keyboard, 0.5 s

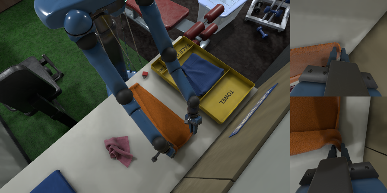R 118 1176 127, 36 92 -15, 72 -37 -58, 18. L 269 1176 270, 10 79 -61, 67 -51 -54, 16. Base. Camera 1206, -4 91 41, 100 4 0

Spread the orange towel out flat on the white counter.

R> a9 f1 s10 k9 q14 j2 L> d14 s15 k7 q2 l6
